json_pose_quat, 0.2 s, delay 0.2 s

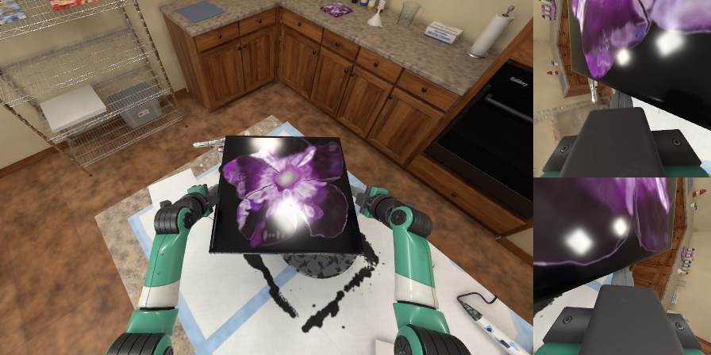R 623 -266 1166, 73 16 -67, 69 -19 70, 0. L 624 155 1169, 72 -17 -67, -69 -18 -70, 0. Base. Head 0 57. Camera 269 0 1783, 54 0 -84, 0 -100 0
{"right": {"position": [0.623, -0.266, 1.166], "rotation": [0.197, 0.683, 0.606, 0.357], "gripper": 0.000}, "left": {"position": [0.624, 0.155, 1.169], "rotation": [0.195, -0.679, 0.611, -0.358], "gripper": 0.000}, "base": [0.000, 0.000, 0.000], "head": [0.000, 1.001]}

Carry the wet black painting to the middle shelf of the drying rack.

{"right": {"position": [0.624, -0.258, 1.168], "rotation": [0.190, 0.680, 0.608, 0.363]}, "left": {"position": [0.624, 0.149, 1.171], "rotation": [0.192, -0.677, 0.611, -0.363]}, "base": [0.001, 0.001, 0.003]}
